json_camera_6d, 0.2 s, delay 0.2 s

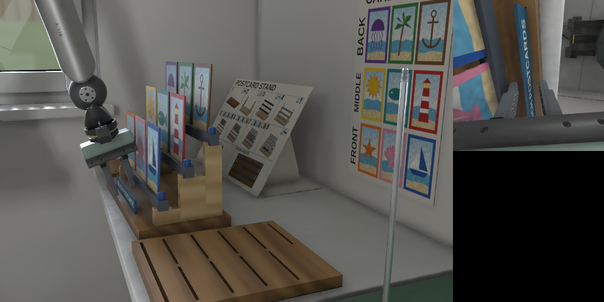R -233 80 992, 26 91 32, -88 36 -31, 30. Base. Camera 348, 0 -98 -22
{"arm": {"position": [-0.233, 0.080, 0.992], "rotation": [0.401, 0.202, -0.894, -0.879, 0.358, -0.313], "gripper": 0.030}, "base": [0.000, 0.000, 0.000]}

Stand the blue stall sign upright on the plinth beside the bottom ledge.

{"arm": {"position": [-0.244, 0.034, 0.978], "rotation": [0.401, 0.186, -0.897, -0.879, 0.355, -0.319], "gripper": 0.030}, "base": [0.000, 0.000, 0.000]}
